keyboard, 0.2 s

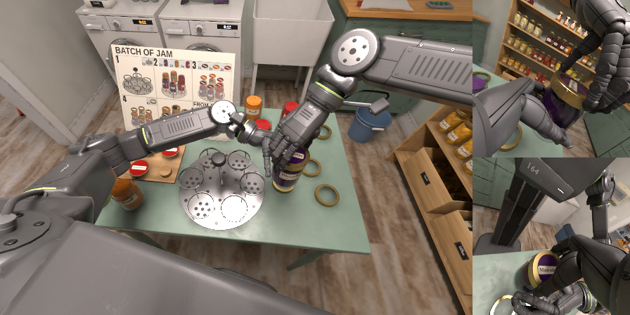R 123 352 250, 0 100 -1, -80 0 -60, 66, tips 12 -1 106, 18 77 106, 3 78 106, -10 74 103, -24 76 91. L 121 413 259, 36 34 -87, -92 1 -38, 81, tips 13 10 103, 18 -87 105, 3 -89 105, -11 -90 102, -24 -87 86. Base. Camera 600, 0 82 57, 100 0 0

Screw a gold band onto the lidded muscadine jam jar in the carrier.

R> x15 L> x10 thumb 0 -5 0 index 0 3 1 middle 0 3 0 ring 0 3 0 little 0 4 1
